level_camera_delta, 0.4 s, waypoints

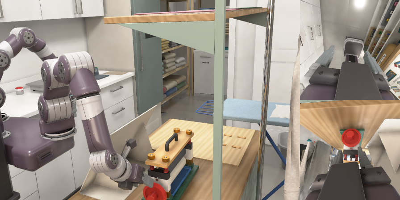R -49 547 883, 43 69 58, -88 19 43, 48. L -475 515 1539, 0 100 0, 89 0 -46, 94. Base. Camera 693, -1 28 96, 100 5 0

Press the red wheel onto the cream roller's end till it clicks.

R498486496501500500500 L501500499500500500500 B500500500
